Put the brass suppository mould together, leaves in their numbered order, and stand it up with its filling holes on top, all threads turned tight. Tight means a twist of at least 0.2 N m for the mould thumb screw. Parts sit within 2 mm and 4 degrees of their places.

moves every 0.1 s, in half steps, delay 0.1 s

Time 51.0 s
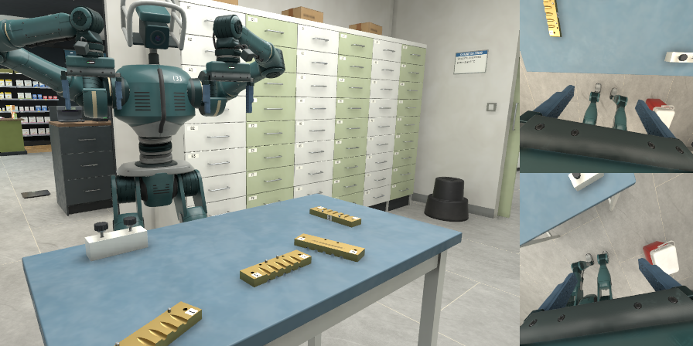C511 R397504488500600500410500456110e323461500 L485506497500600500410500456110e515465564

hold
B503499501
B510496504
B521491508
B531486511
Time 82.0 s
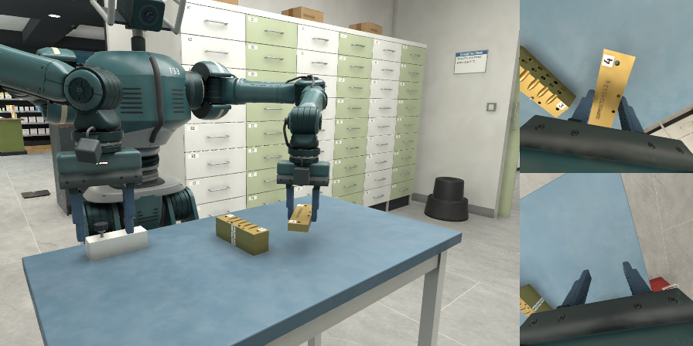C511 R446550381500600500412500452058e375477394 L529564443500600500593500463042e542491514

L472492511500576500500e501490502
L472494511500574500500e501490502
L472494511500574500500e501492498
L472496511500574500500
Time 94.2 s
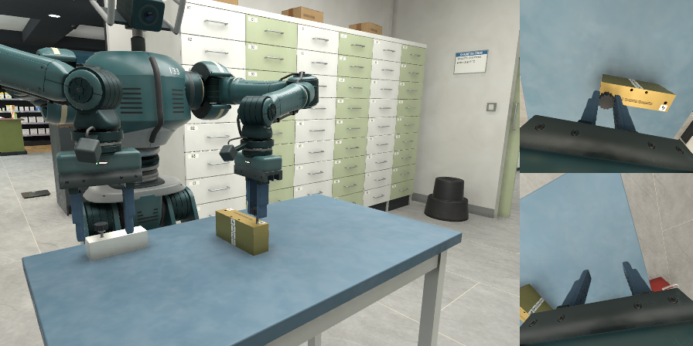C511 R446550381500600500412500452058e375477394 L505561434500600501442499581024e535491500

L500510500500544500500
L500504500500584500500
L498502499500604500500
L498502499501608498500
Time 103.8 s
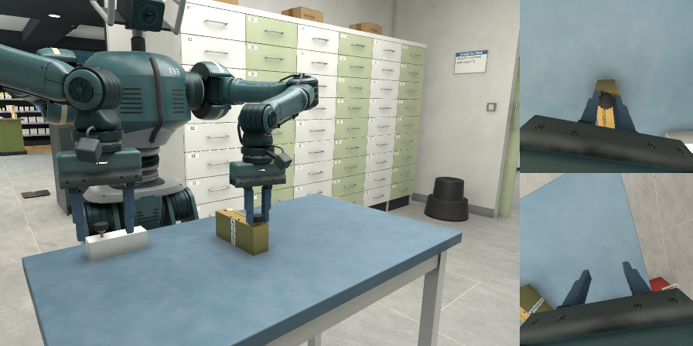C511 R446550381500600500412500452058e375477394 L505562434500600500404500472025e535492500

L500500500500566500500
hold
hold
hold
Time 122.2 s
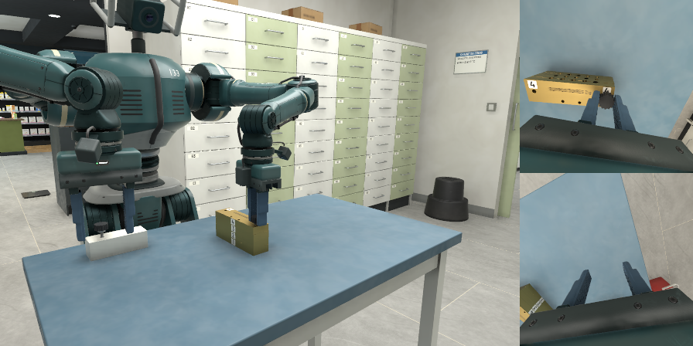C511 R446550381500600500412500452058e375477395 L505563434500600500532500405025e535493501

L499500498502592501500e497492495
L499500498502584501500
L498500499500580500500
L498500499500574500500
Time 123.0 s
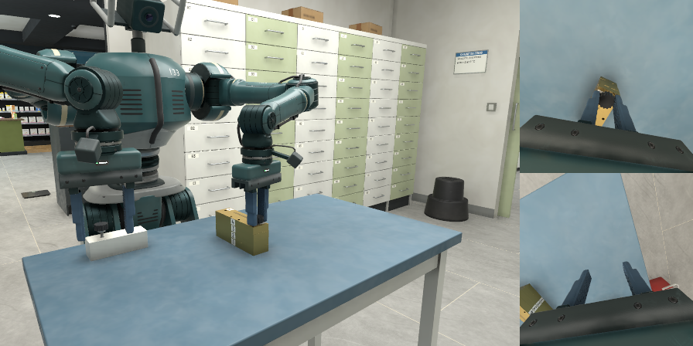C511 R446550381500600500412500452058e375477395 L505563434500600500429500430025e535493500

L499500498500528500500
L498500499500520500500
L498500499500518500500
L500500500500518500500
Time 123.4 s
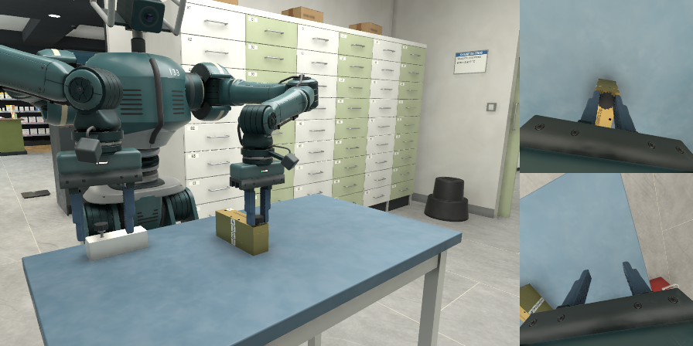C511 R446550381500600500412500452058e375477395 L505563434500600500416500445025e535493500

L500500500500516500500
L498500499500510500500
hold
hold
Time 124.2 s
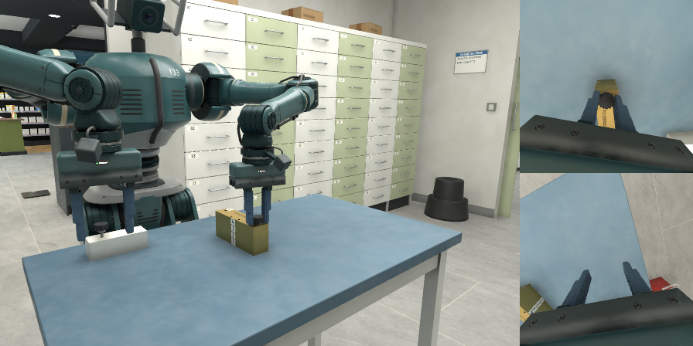C511 R446550381500600500412500452058e375477395 L505563434500600500403500475025e535493500

L500500500500566500500
L500500500500556500500
L500500500501536498500
hold
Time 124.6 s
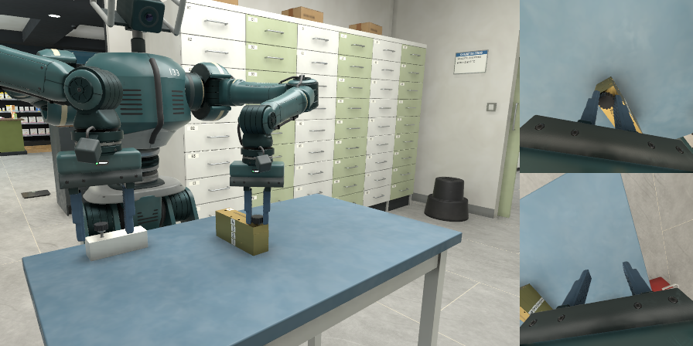C511 R446550381500600500412500452058e375477395 L505563434500600500402500518025e535493500

hold
R491502518500494500487 L500500500500502500515
R481506540500486500500
R469508564500472500500
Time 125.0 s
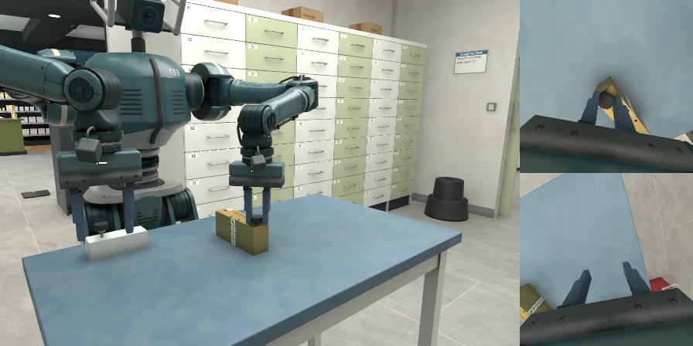C511 R445550383500600500414500450049e372477395 L505563434500600500402500521031e535493500

R460510582500458500500 L500496500
R452512595500446500500 L500478500
R448514602502438501500e459502508 L507458504500498500500
R448514604502436501500e467500508 L534452521500486500500e517468529
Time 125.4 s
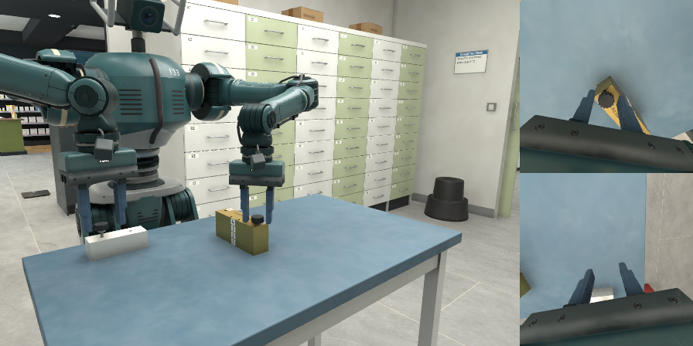C511 R436553401500600499434500425045e363478396 L505560434500600500402500521040e536491501

R450512603502436501500 L566460540500472500500
R455510593500446500500 L591474555500456500500
R460512582501458502500 L601484562500444500500
R470510560501472502500 L605490565500436500500
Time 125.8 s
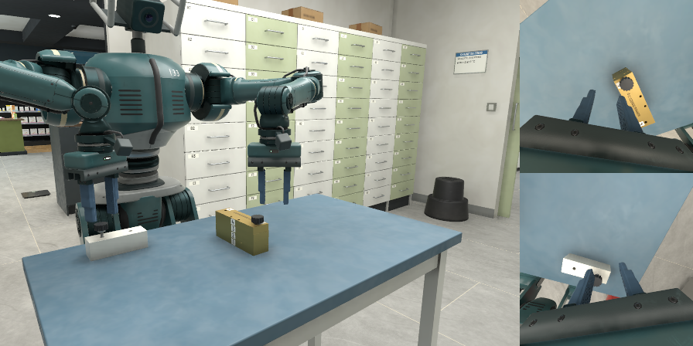C511 R427555421501600499471500404045e359479397 L520553443500600500400500497040e542487515

R482506539502484501500 L603492565500436500500
R490502520 L596492559502442501500
R496500509500498500500 L588490552500454500500
L564494538500470500500
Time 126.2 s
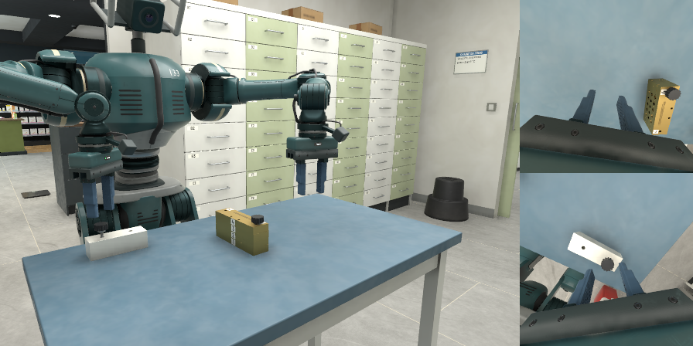C511 R423556429500600500481500402045e358480397 L541551456500600500411500455040e546487531

L545496526500482500500e502490530
L521498514e501492513
R500502500
hold
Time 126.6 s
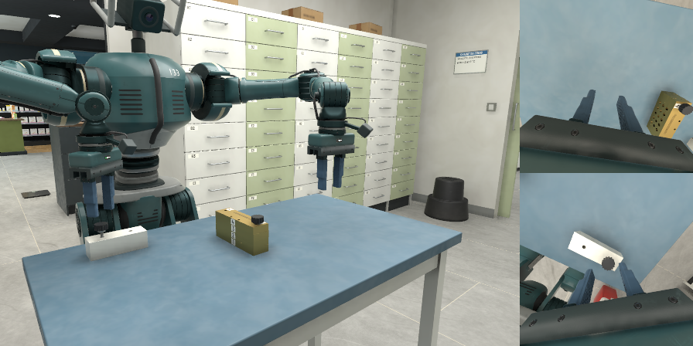C511 R423556429500600500482500402045e359480397 L549550461500600500416500445040e546486534

R500500500
R500502500
R499520498
R500538494e507510496
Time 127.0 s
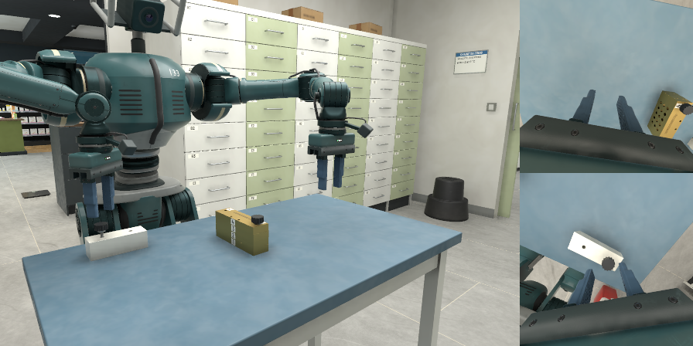C511 R423557429500600500482500402045e359480397 L549550461500600500416500445040e546486534

R500546494
R501540498
R500524500
hold
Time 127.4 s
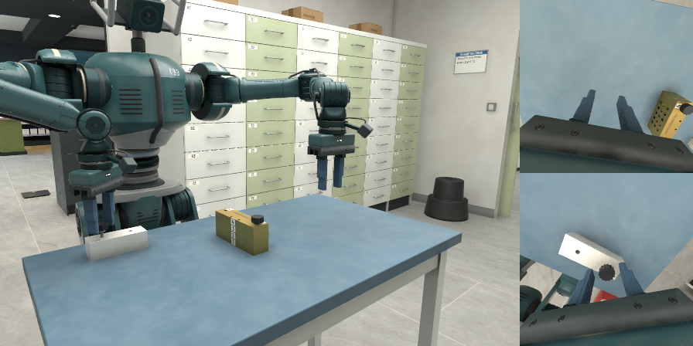C511 R423566428500600500482500402045e361483396 L549550461500600500416500445040e546486534

hold
R498500499500500500470
hold
R500500500
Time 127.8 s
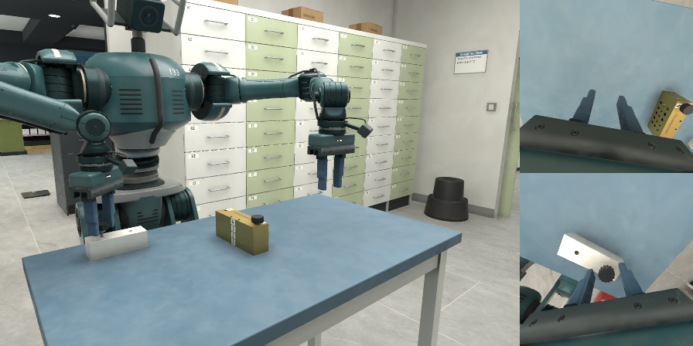C511 R423566428500600500482500402034e361484396 L549550461500600500416500445040e546486534

hold
hold
hold
R500496500
R500482500
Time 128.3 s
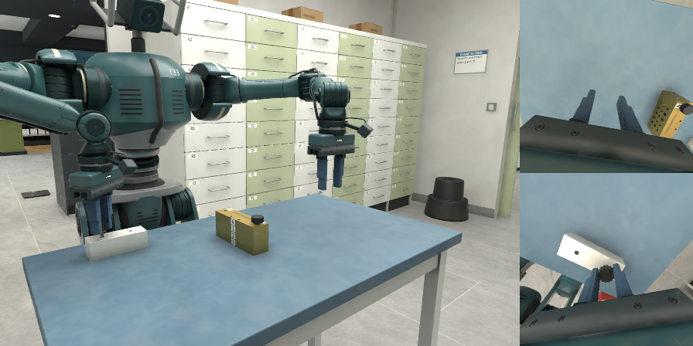C511 R423566428500600500482500402025e361483396 L549550461500600500416500445040e546486534

R500464500
R500444500
R503434503
R524434511500496500500
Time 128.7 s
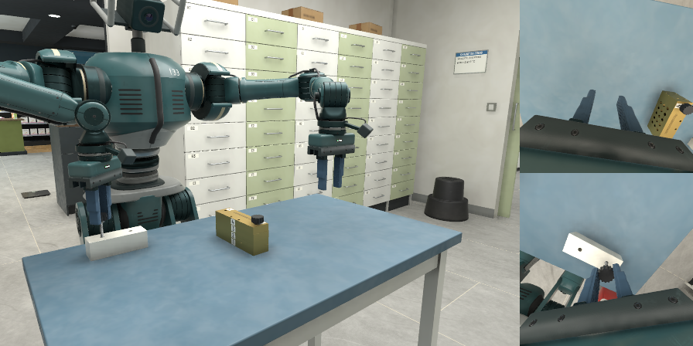C511 R423557428500600500481500402025e358479397 L549550461500600500416500445040e546486534

R551444520499492502500e560456493
R577466531499488502500e605460493
R597488538500484500500e626476494
R605498542500478500500e629490499
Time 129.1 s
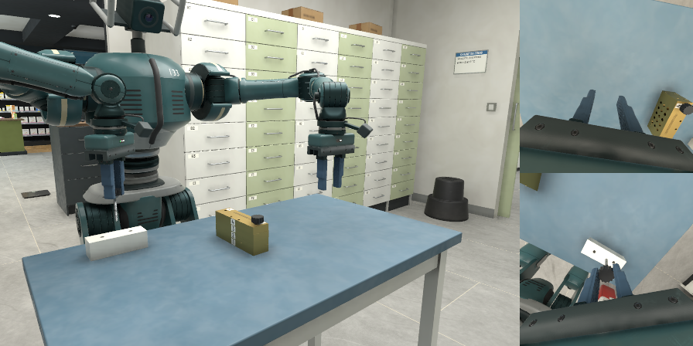C511 R435547433499600499488499401025e377472396 L549550461500600500416500445040e546486534

R605500542501476498500e627496513
R607500543501474498500e619498521
R607502543501474498500e614504530
R605500542501474498500e604508536
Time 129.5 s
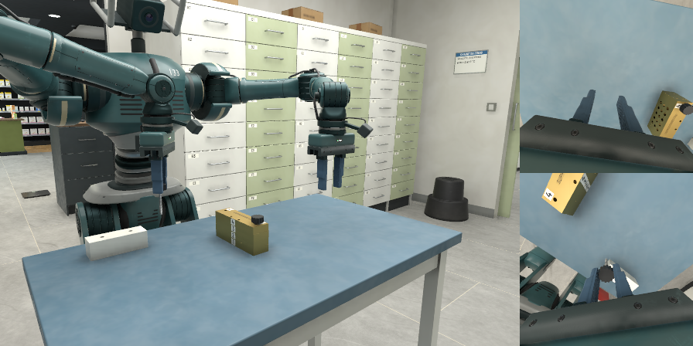C511 R458547442499600500506500400025e403471400 L549550461500600500416500445040e546486534

R605500542501476498500e597512540
R599500539501480498500e588512544
R590500534501484498500
R566500526501488498500
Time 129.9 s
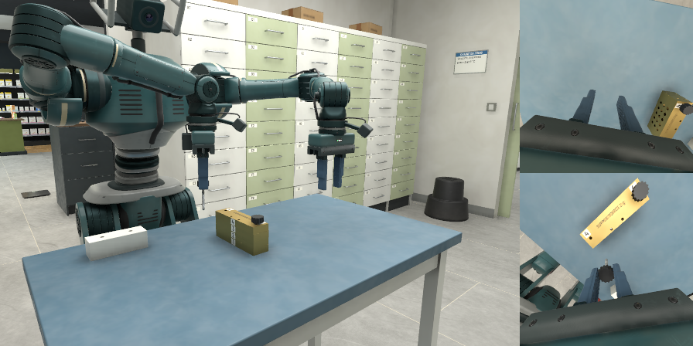C511 R479547451500600500522500402025e422474409 L549550461500600500416500445040e546486534

R543500516
R523500506498498499500
R510500503498498499500
hold
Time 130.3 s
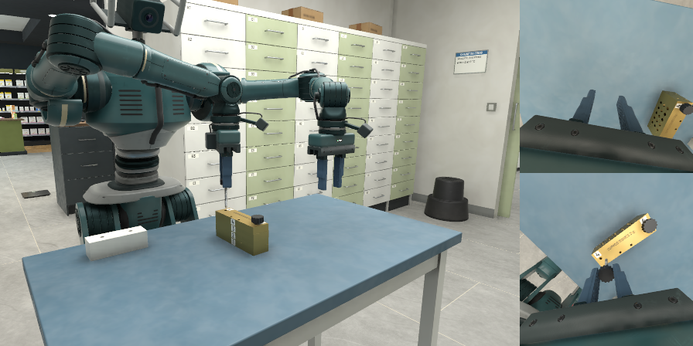C511 R487547454500600500526500403025e427475412 L549550461500600500416500445040e546486534

R500500500
R501500498
hold
hold
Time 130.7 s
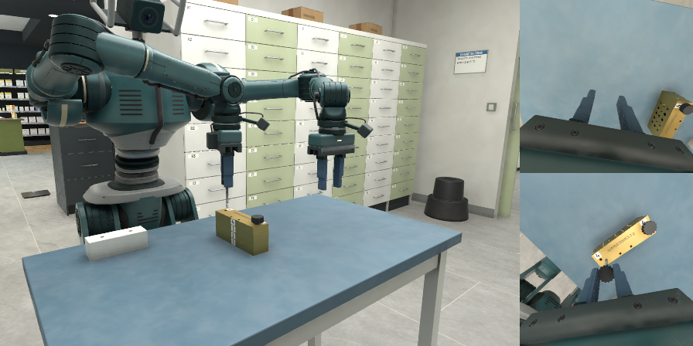C511 R487547454500600500526500404025e427475412 L549550461500600500416500445040e546486534

hold
R495506511
R490510522
R493514519
R498512508
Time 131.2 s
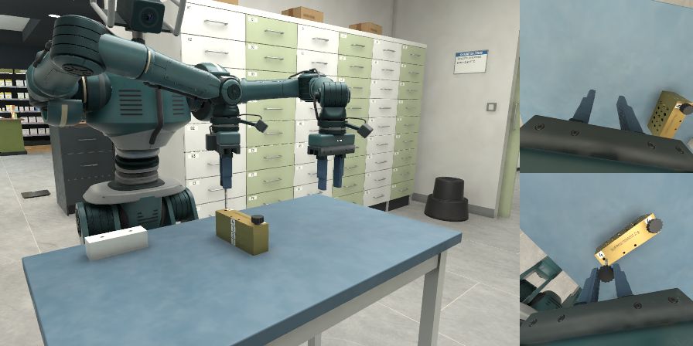C511 R486548457500600499526499404025e428475413 L549550461500600500416500445040e546486534

R499512502
R500512500
hold
hold
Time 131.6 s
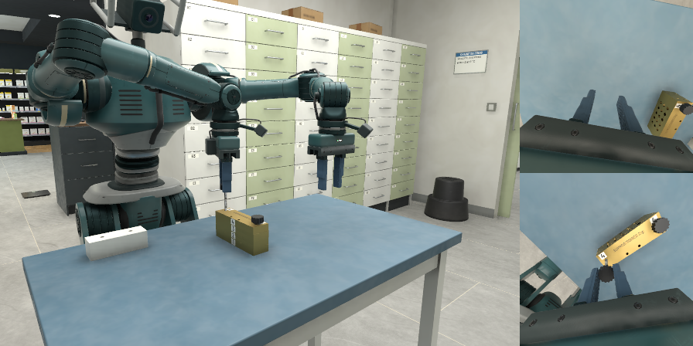C511 R486551457500600500526500404025e429477413 L549550461500600500416500445040e546486534

hold
R500518500
R500536500
R500544500
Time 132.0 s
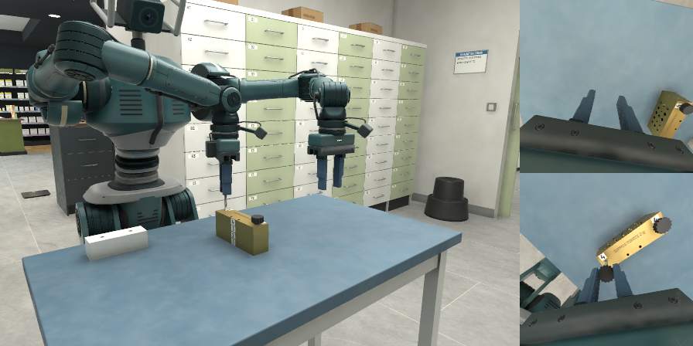C511 R486554457500600500526500404025e429479413 L549550461500600500416500445040e546486534

R500542500
R500534500
R502522499500506500500
R500510500500544500500
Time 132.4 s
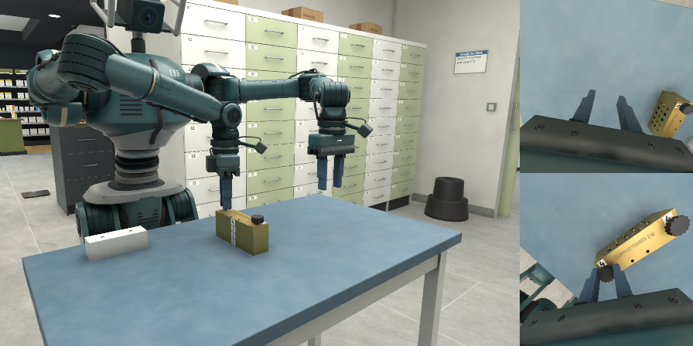C511 R486561457500600500525500403025e430483413 L549550461500600500416500445040e546486534

R501504498501584498500e501492502
R501502498498604499500
R501502498498608499500
R501502498499612498500
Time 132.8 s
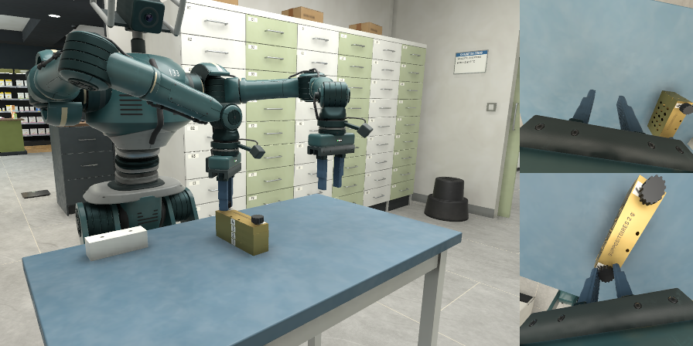C511 R486562457500600500459500409025e431481414 L548550461500600500416500445040e546486534

R502502499498610499500
R502502499498610499500
R502502499498612499500
R502502499498612499500e503486505
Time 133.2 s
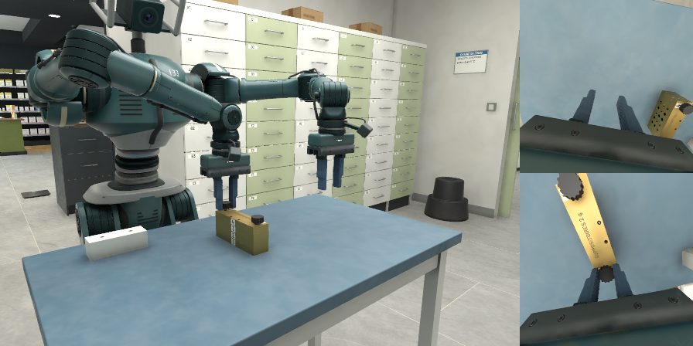C511 R486562457500600500406500466025e431480414 L548550461500600500416500445040e546486534

R502502499498610499500
R502502499498610499500
R502502499498608499500
R502502499498610499500
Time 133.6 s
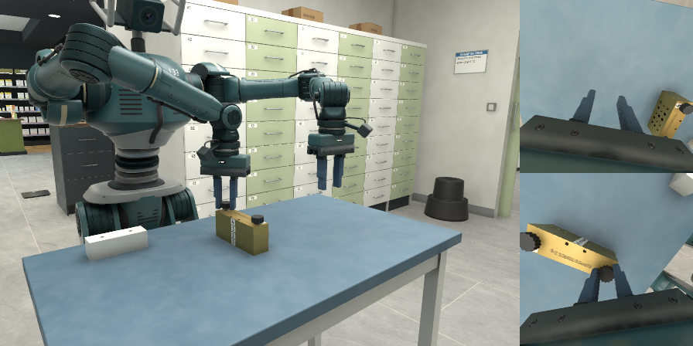C511 R486562457500600500409500542025e431478415 L548550461500600500416500445040e546486534

R502502499498612499500e506484510
R503502497498610499500
R503502497498610499500
R503502497496610499500
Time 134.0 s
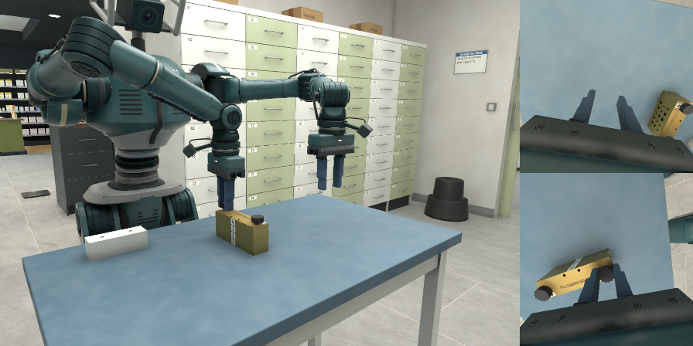C511 R486562457500600501467499594025e432475416 L548550461500600500416500445040e546486534

R503502497496610499500
R503502497498610499500
R503502497498610499500e507478514
R503502495496610499500
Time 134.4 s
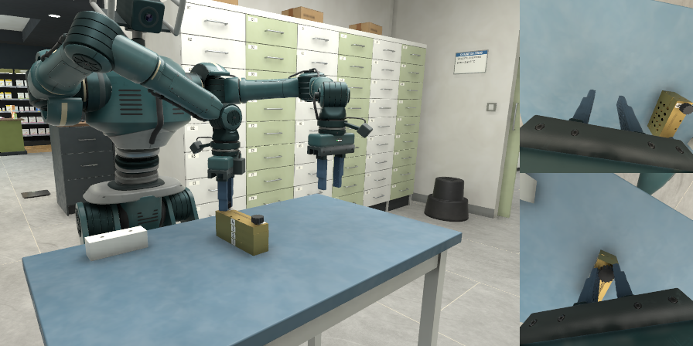C511 R486562458500600501543499590025e433472418 L548550461500600500416500445040e546486534

R502502494496610499500
R502502494496610499500
R502502494498612499500
R502502494498612499500
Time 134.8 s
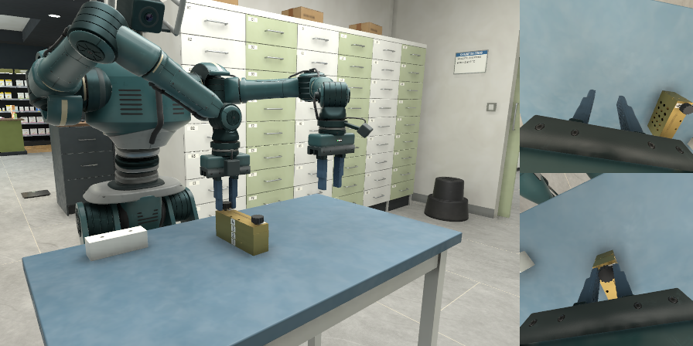C511 R486562458500600501594499533025e433467421 L548550461500600500416500445040e546486534

R502502494498612499500
R502502494498612499500
R502502494498604501500
R502502494498566501500
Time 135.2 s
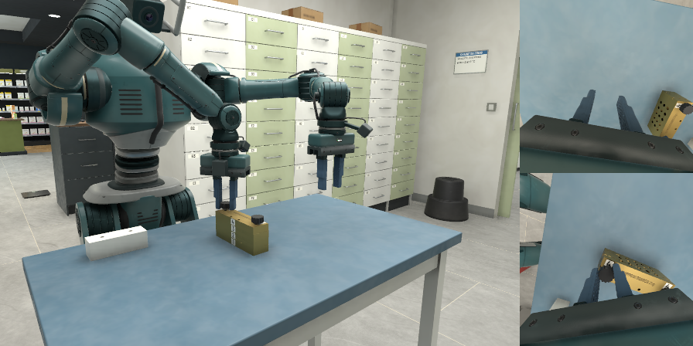C511 R486562458500600501590500457025e435463424 L548550461500600500416500445040e546486534

hold
R502502494498504499500
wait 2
R500500500500500500500
hold
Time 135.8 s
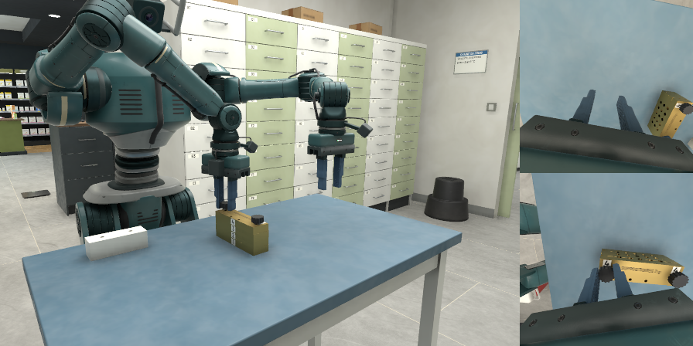C511 R486562458500600501585500447025e435462425 L548550461500600500416500445040e546486534

hold
hold
R501502496498488499510
R502502494498472501500
R501502496499440502500
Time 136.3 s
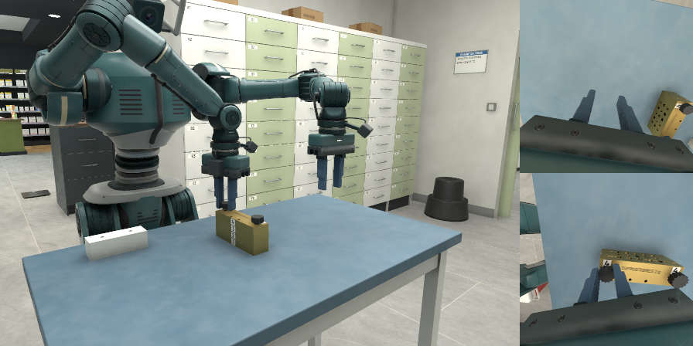C511 R486562457500600500587500451031e435463425 L548550461500600500416500445040e546486534

R500500500500410500500
R498500499500396500500
R499500502502392501500
R500500500502392501500
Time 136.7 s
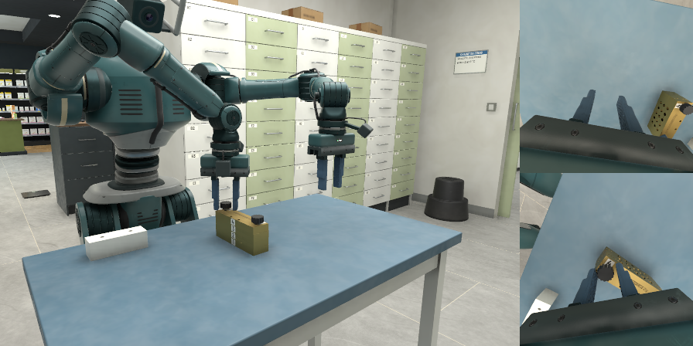C511 R486562457500600500600500504035e434466422 L549550461500600500416500445040e546486534

R500500500500392500500
R499500502500392500500
R499500502499392502500
R502500501502392501500e498512493
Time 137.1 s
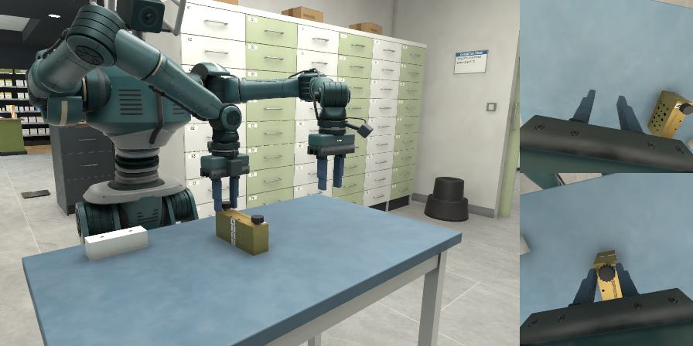C511 R486562457500600500569500573035e433470419 L549550461500600500416500445040e546486534

R500500500502394501500
R500498500500392500500
R499498502500392500500
R500500500500394500500
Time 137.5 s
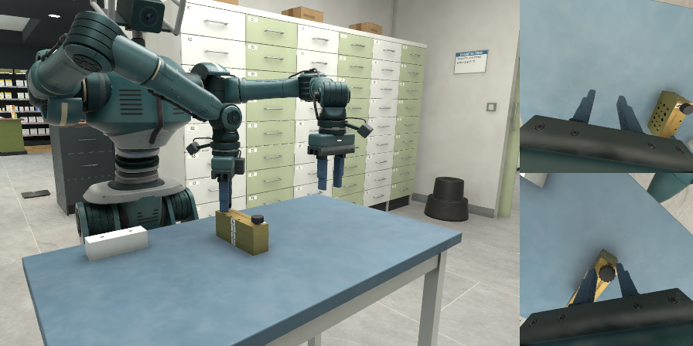C511 R486562457500600500498500600035e432473417 L549550461500600500416500445040e546486534

R500500500502394501500
R500500500501392502500
R502500501500392500500
R502500501500392500500e502506501
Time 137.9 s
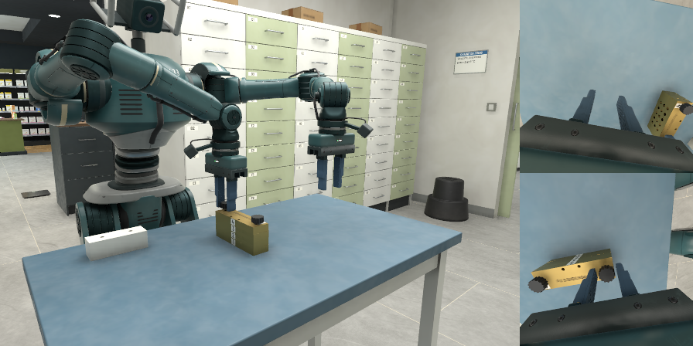C511 R486562457500600500422500562035e431478415 L549550461500600500416500445040e546486534

R499500502502394501500
R499500502500394500500
R499500502500392500500
R500500500499394502500
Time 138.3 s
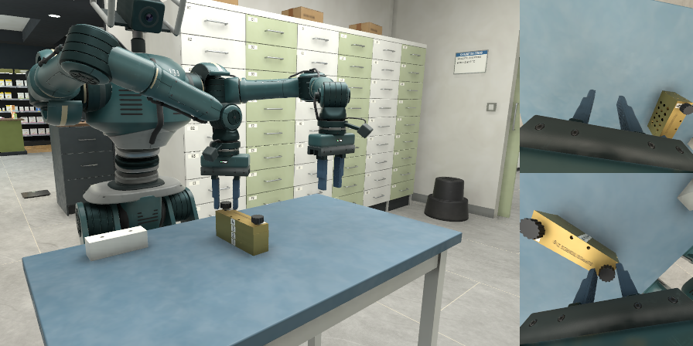C511 R486562458501600500401501490035e431479414 L549550461500600500416500445040e546486534

R500500500501392502500
R500500500502394501500e499504498
R500500500500392500500
R500498500500392500500
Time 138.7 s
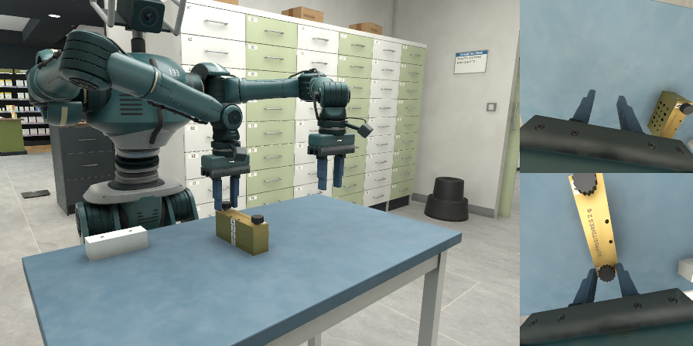C511 R486562457500600500437500423035e431481414 L549550461500600500416500445040e546486534

R500500500500398500500
R500500500500420500500
R499500502499448502480
R500500500499482502500
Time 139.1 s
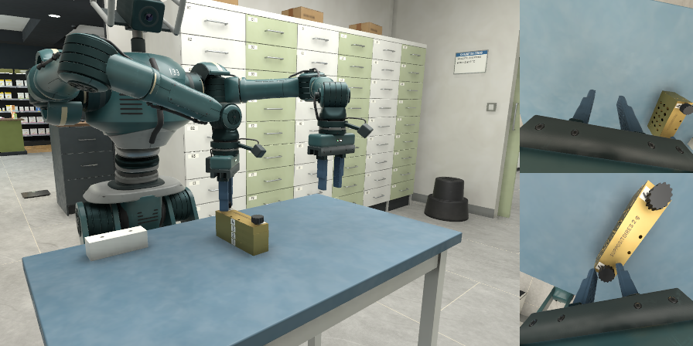C511 R486562457500600500496500400033e431482413 L549550461500600500416500445040e546486534

R500500500500510500500
R499500502501534498500
R499500502500552500500
R499500502500576500500e499488502
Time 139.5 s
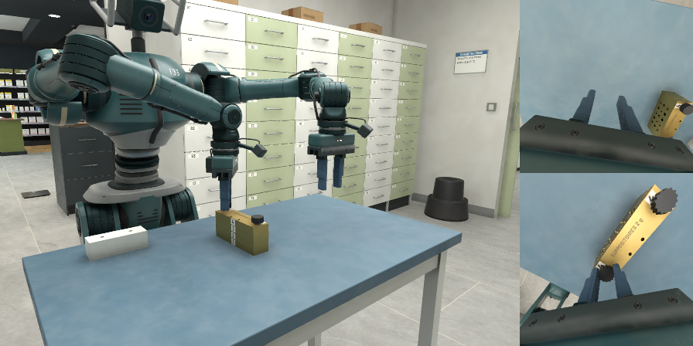C511 R486561457500600500485500401025e431482413 L549550461500600500416500445040e546486534

R499500502501598498500
R499500502500608500500
R499500502500608500500
R499500502501608498500
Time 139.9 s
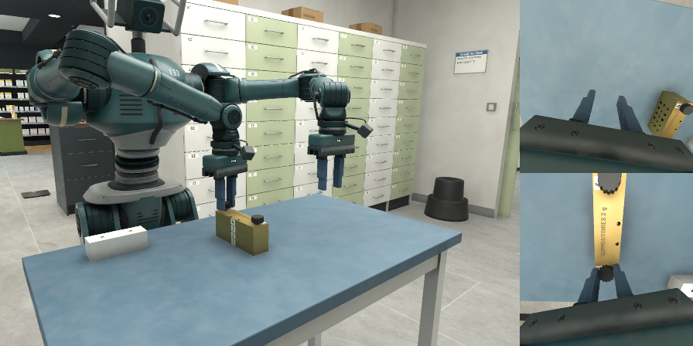C511 R486562457500600500426500433025e431480414 L549550461500600500416500445040e546486534

R501500502498610499500
R501500502498610499500
R501500502499610498500
R501500502501608498500e504484507
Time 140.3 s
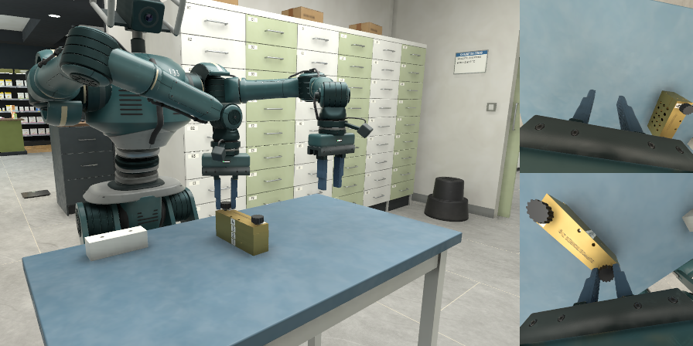C511 R486562457500600500400500497025e431479415 L548550461500600500416500445040e546486534

R502500501501608498500
R502500501499608498500
R502500501499608498500
R502500501499608498500
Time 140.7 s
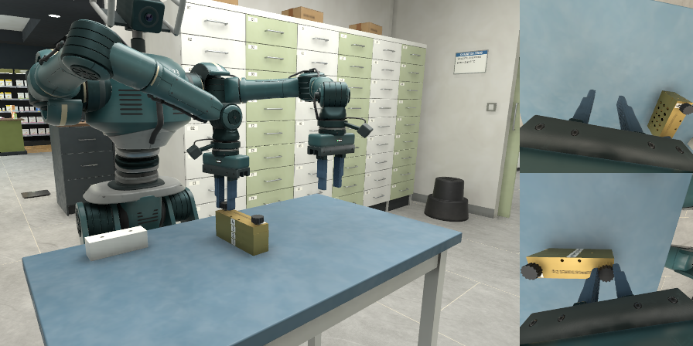C511 R486562457500600500434500575025e432476416 L548550461500600500416500445040e546486534

R502500501498610499500
R502500501498608499500
R502500501498610499500
R502500501496608499500
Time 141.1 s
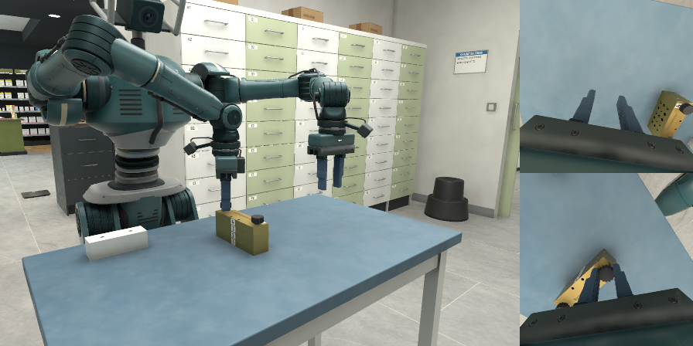C511 R486562457500600501497499600025e432474417 L548550461500600500416500445040e546486534

R502500499496608499500e507478514
R502500499498610499500
R502500499498610499500
R501500498498608499500
